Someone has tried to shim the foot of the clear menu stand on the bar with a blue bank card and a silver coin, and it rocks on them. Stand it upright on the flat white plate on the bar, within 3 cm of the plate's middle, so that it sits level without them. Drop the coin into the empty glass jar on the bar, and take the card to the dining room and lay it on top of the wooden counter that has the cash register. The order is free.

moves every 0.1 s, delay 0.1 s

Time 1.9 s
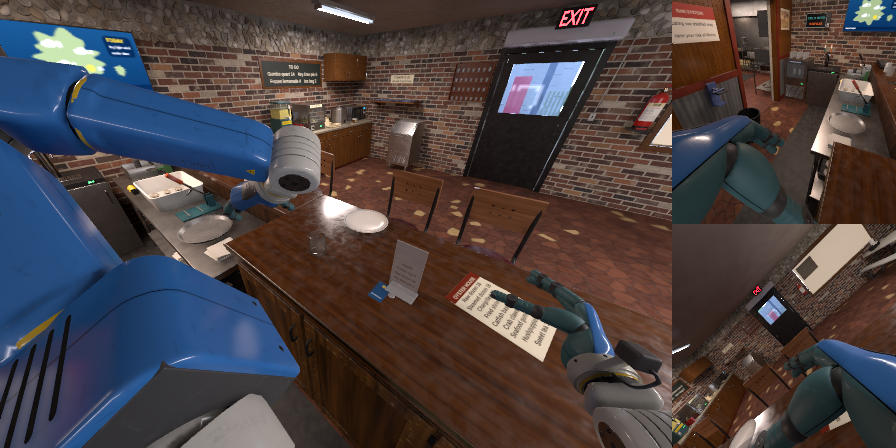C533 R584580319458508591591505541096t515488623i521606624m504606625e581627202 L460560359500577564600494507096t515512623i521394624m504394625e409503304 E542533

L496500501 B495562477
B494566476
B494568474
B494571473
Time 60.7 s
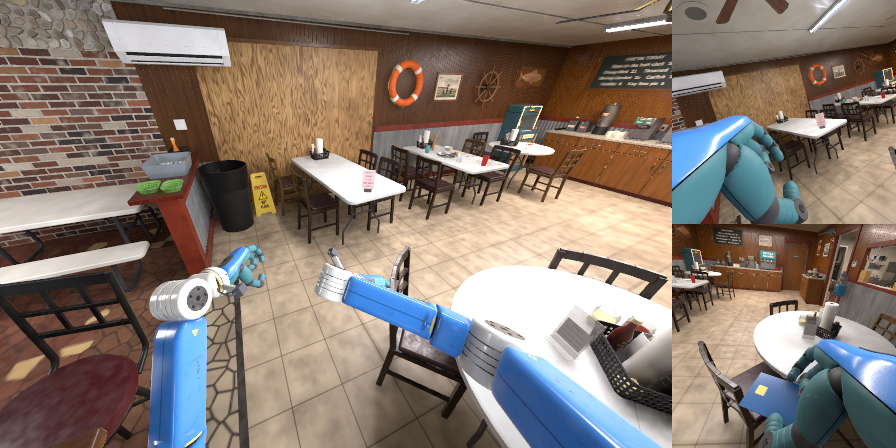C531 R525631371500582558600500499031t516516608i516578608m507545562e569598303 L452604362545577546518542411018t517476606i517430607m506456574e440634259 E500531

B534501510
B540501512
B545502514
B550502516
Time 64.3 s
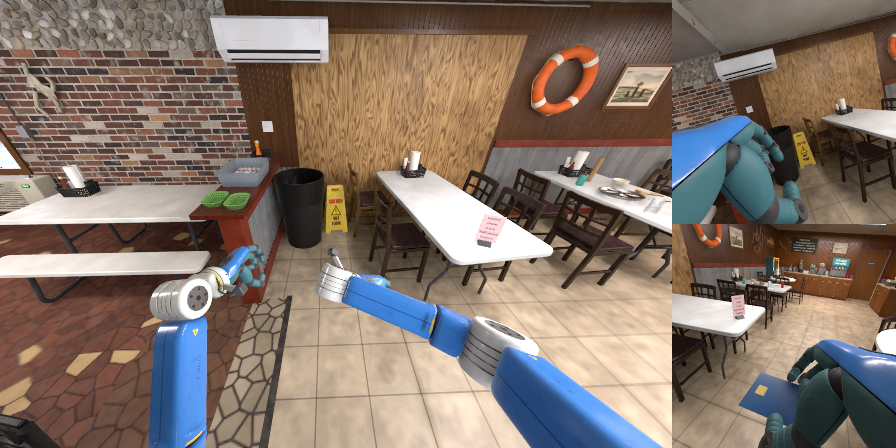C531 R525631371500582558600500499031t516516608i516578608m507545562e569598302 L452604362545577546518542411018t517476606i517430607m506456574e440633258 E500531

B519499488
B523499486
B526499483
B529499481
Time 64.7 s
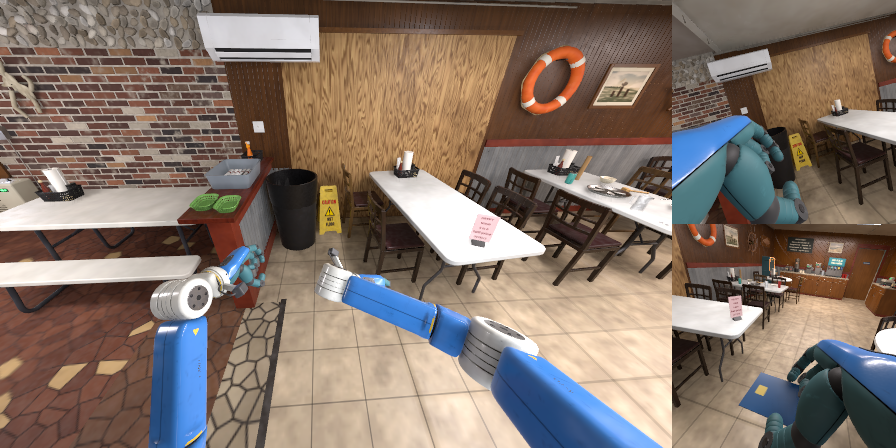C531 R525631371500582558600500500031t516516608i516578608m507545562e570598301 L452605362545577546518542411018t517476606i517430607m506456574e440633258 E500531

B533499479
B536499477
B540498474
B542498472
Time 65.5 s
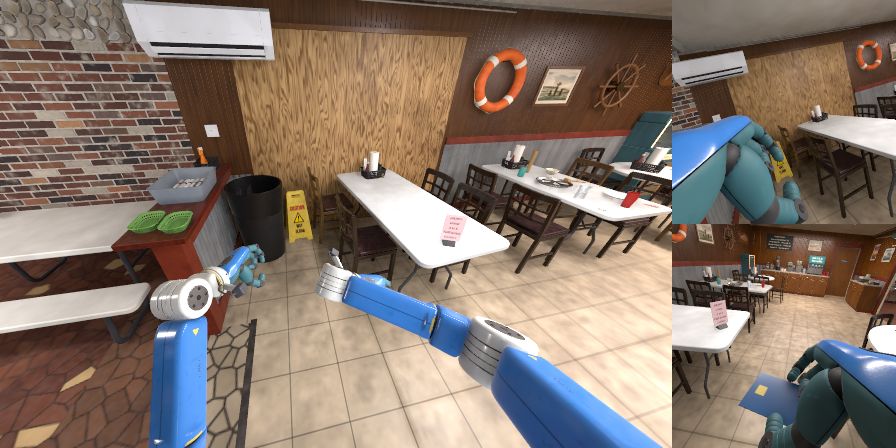C531 R525631371500582558600500500031t516516608i516578608m507545562e570598301 L452605362545577546518542411018t517476606i517430607m506456574e440633258 E500531

B558497463
B559497461
B563496458
B565496458
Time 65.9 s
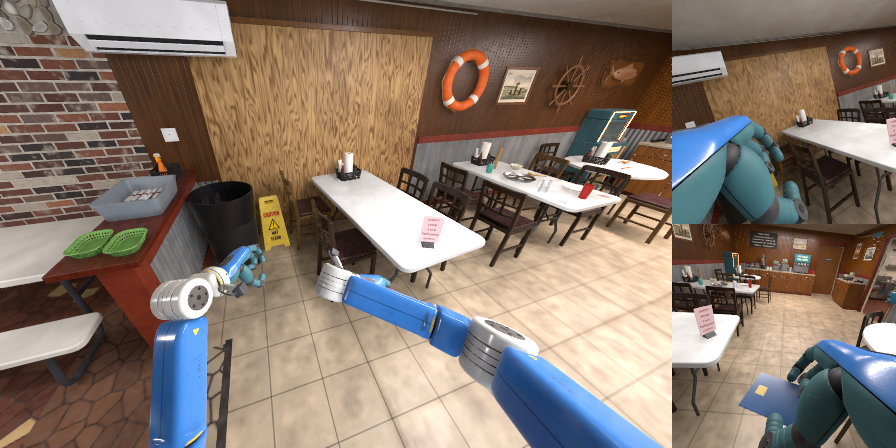C532 R525632371500582557600500500031t516516608i516578608m507545562e571598303 L452605362545577545518542411018t517476606i517430607m506456574e441633261 E500531

B567496457
B569496455
B571496454
B572496453
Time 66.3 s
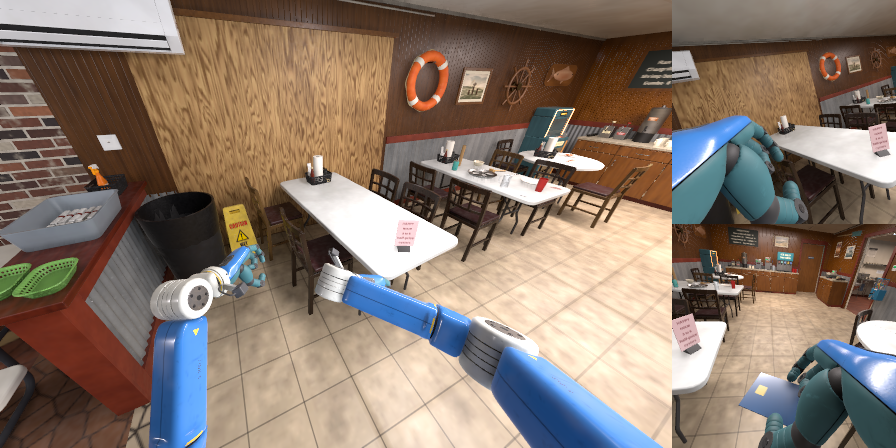C531 R526631371500582557600500500031t516516608i516578608m507545562e570598301 L452605362545577546518542411018t517476606i517430607m506456574e441633257 E500531

B574495452
B575495451
B575495451
B576495450
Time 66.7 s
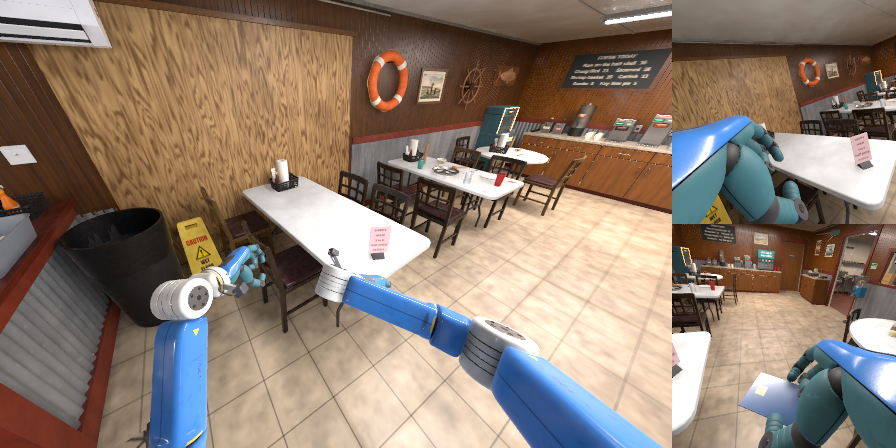C532 R526631371500582557600500500031t516516608i516578608m507545562e571598301 L453605362545577546518542411018t517476606i517430607m506456574e441633257 E500531

B577495449
B578495449
B578495450
B578495450
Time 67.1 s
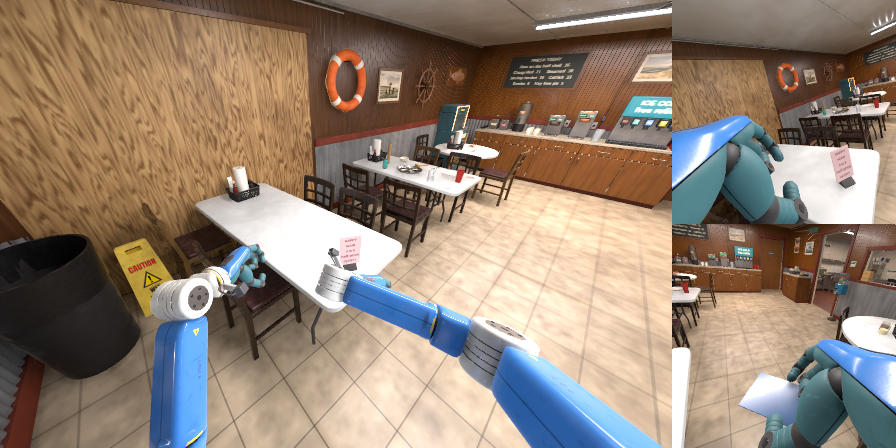C532 R526631371500582557600500500031t516516608i516578608m507545562e570598301 L453605362545577546518542411018t517476606i517430607m506456574e441633257 E500531

B577495449
B576495450
B577495450
B575495451
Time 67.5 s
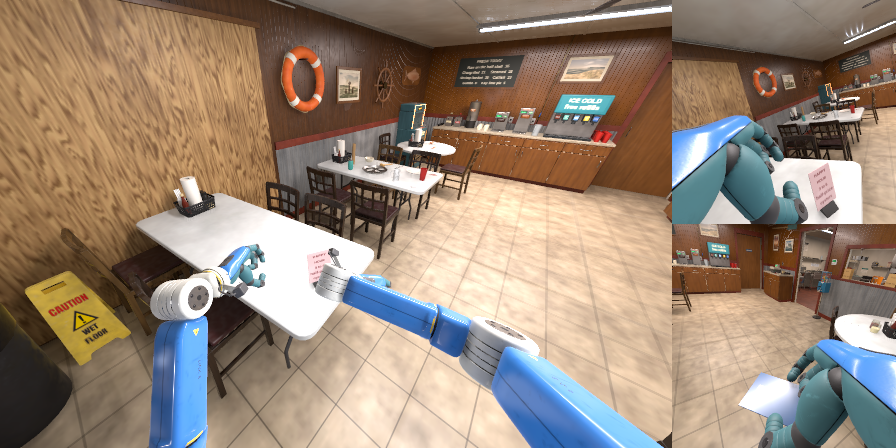C532 R526632371500582557600500500031t516516608i516578608m507545562e572598303 L453605362545577545518542411018t517476606i517430607m506456574e442633262 E500531

B576495451
B575496452
B572496453
B570496453
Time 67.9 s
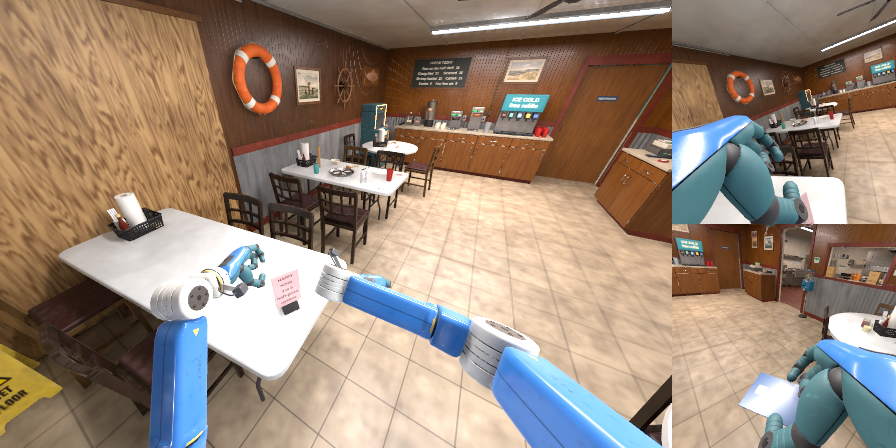C532 R526631371500582557600500500031t516516608i516578608m507545562e570598301 L452605362545577546518542411018t517476606i517430607m506456574e440633257 E500531

B569496455
B568496456
B566496457
B564496458
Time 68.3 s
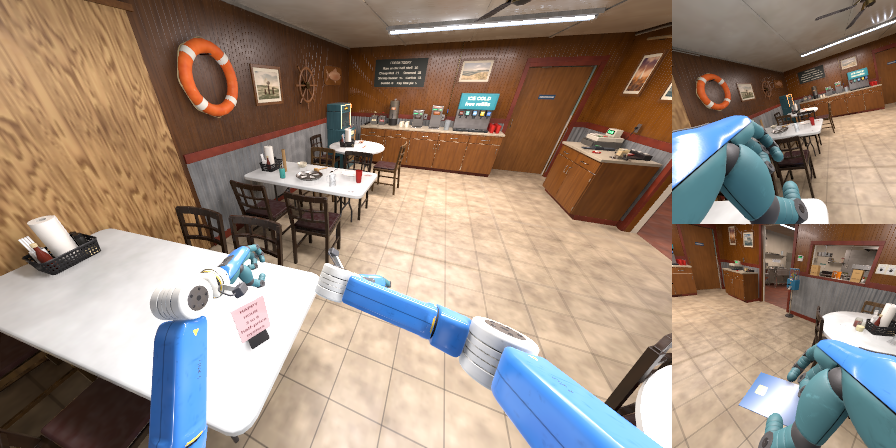C532 R526631371500582557600500500031t516516608i516578608m507545562e570598300 L452605362545577545518542411018t517476606i517430607m506456574e441633257 E500531

B560496461
B559497462
B557497463
B554497465
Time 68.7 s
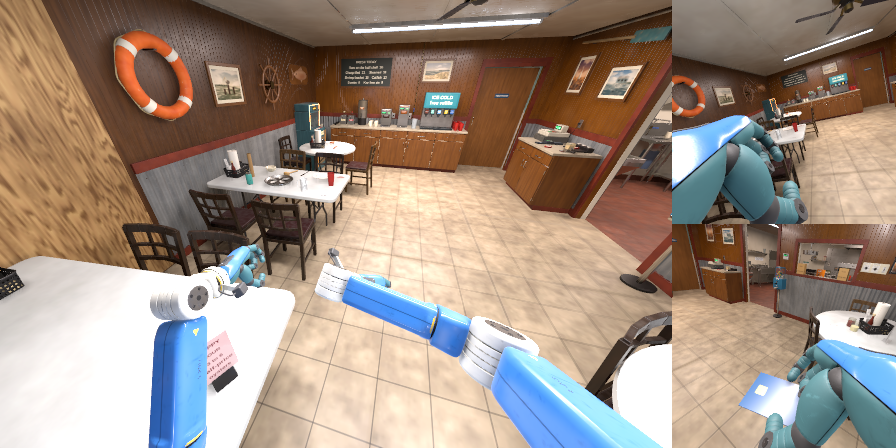C532 R525632371500582557600500500031t516516608i516578608m507545562e570598300 L452605362545577545518542411018t517476606i517430607m506456574e440633256 E500531

B550497467
B546498469
B544498471
B541499474
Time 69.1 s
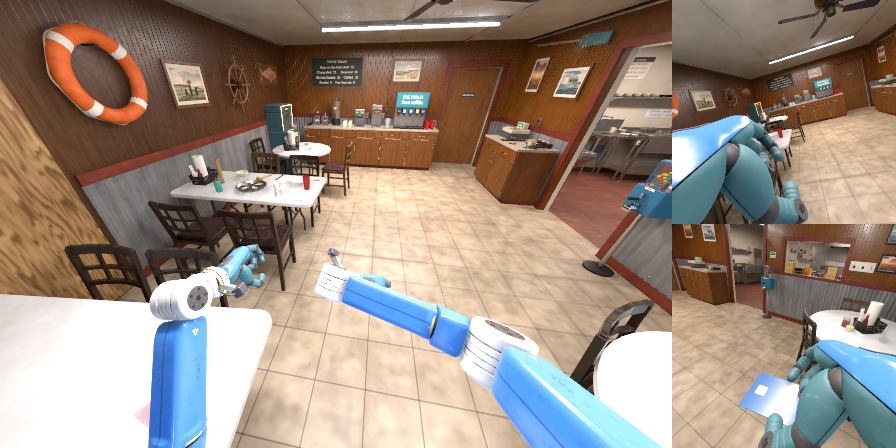C532 R525632371500582557600500500031t516516608i516578608m507545562e570598300 L452605362545577545518542411018t517476606i517430607m506456574e440633256 E500531

B538499476
B534499478
B530498480
B527499482
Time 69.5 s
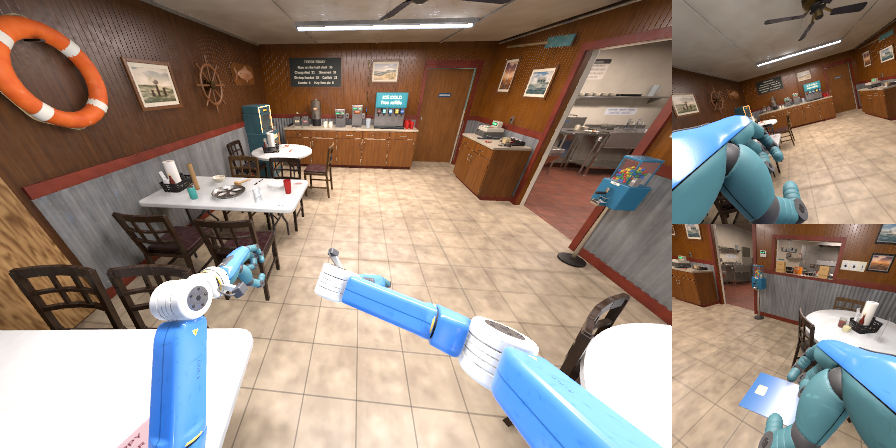C532 R525632371500582557600500500031t516516608i516578608m507545562e570598301 L452605362545577545518542411018t517476606i517430607m506456574e440633259 E500531

B523499484
B519500487
B516499490
B512500492
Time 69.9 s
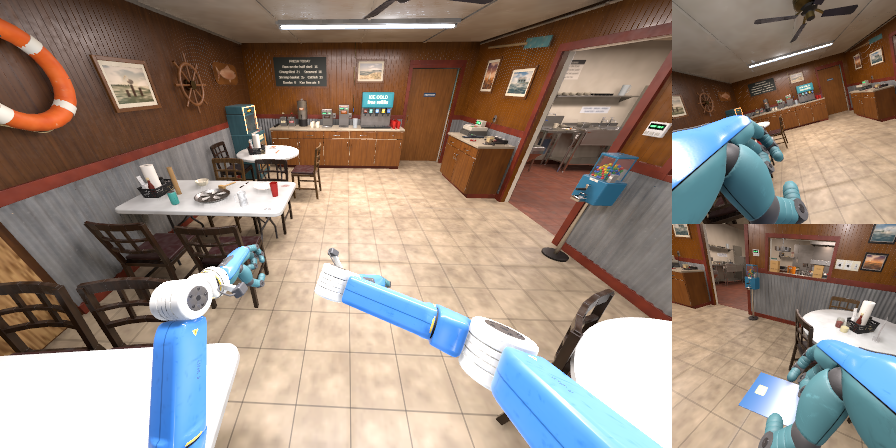C532 R525632371500582557600500500031t516516608i516578608m507545562e569598300 L452605362545577545518542411018t517476606i517430607m506456574e440633256 E500531

B508500495
B505500497
hold
B503500500
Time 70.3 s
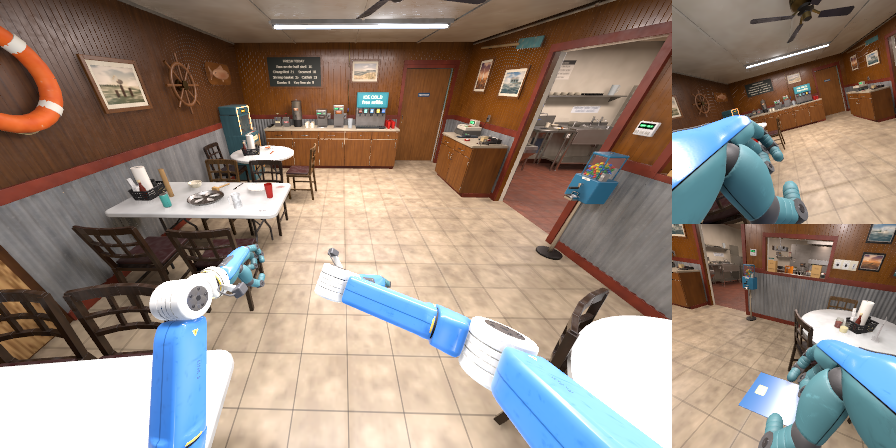C532 R525632371500582557600500500031t516516608i516578608m507545562e569598300 L452605362545577545518542411018t517476606i517430607m506456574e440633257 E500531

B507500499
B511500498
B515499498
B519499498
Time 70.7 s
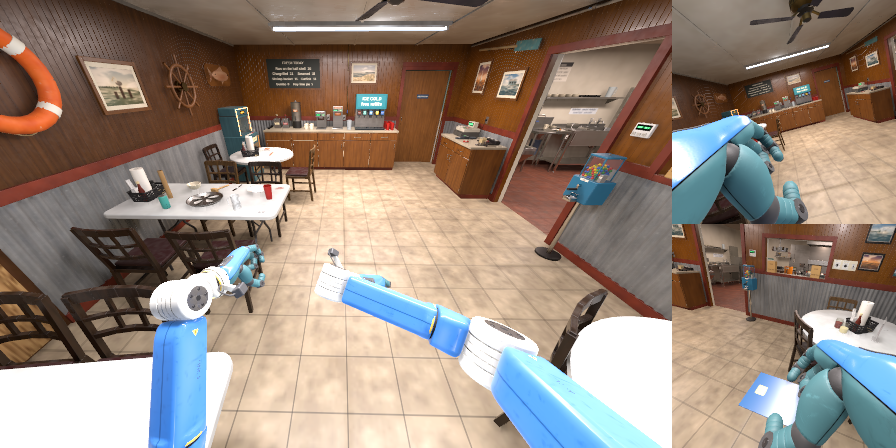C531 R525631371500582558600500500031t516516608i516578608m507545562e569598302 L452604363545577546518542411018t517476606i517430607m506456574e440634258 E500531

B523499498
B526499497
B530499496
B534499495
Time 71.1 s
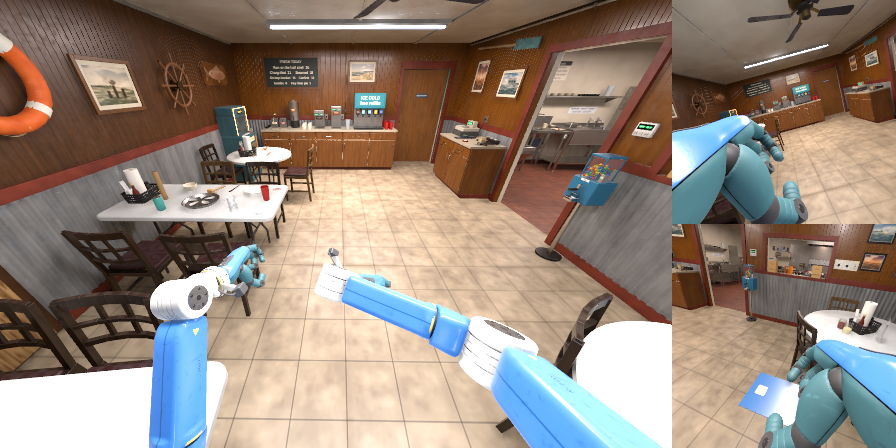C531 R525631371500582557600500500031t516516608i516578608m507545562e569598301 L452605362545577546518542411018t517476606i517430607m506456574e440633257 E500531

B537499495
B540498495
B544498494
B547498494
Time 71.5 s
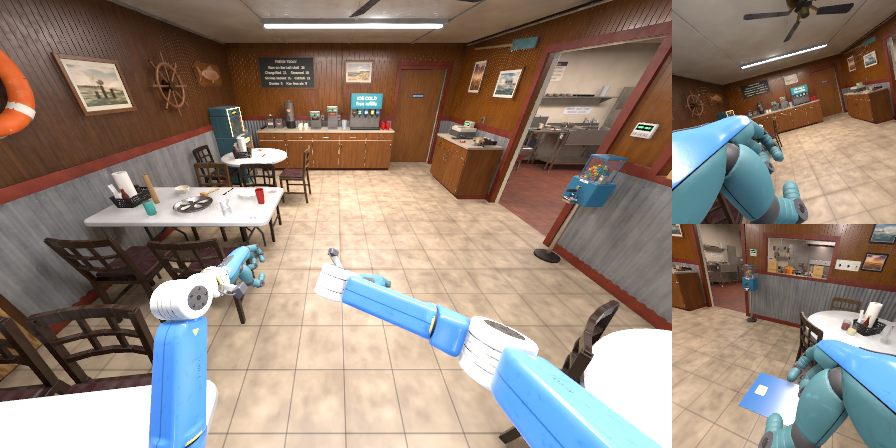C531 R525631371500582558600500500031t516516608i516578608m507545562e570598303 L452604362545577546518542411018t517476606i517430607m506456574e440633260 E500531

B550498494
B552497493
B556497493
B558498493
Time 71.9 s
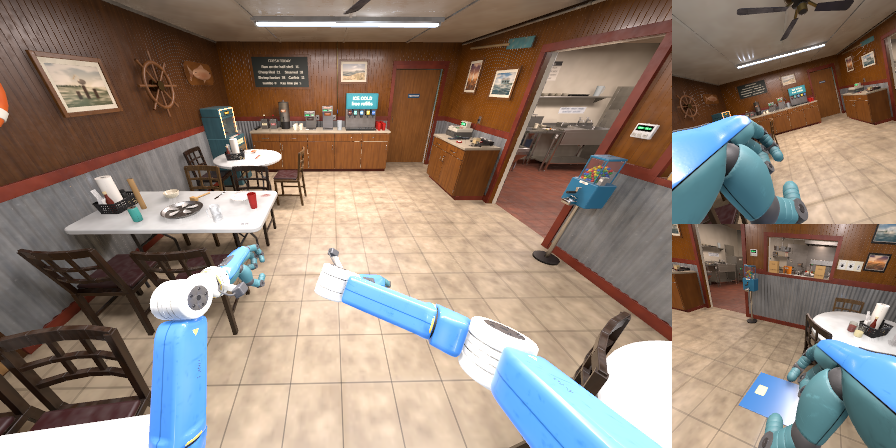C531 R525631371500582558600500500031t516516608i516578608m507545562e570598301 L452605362545577546518542411018t517476606i517430607m506456574e440633258 E500531

B561498492
B562497491
B564497491
B567497492
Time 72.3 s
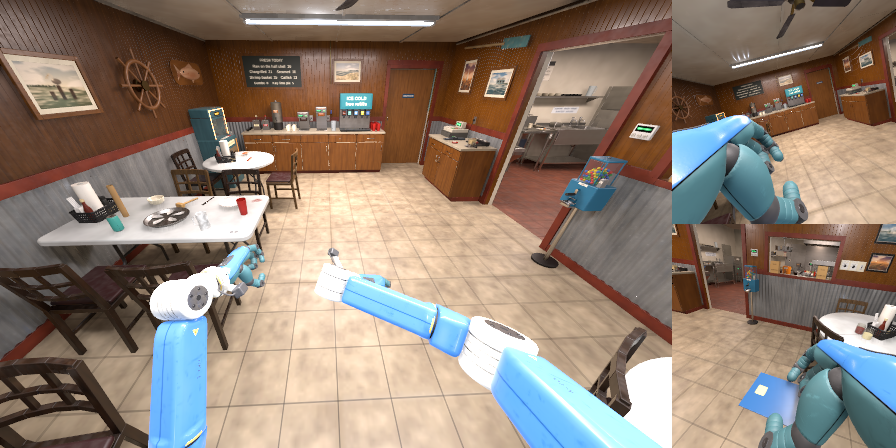C532 R525631371500582557600500500031t516516608i516578608m507545562e570598301 L452605362545577546518542411018t517476606i517430607m506456574e440633257 E500531

B570497491
B571496491
B571497491
B574497490
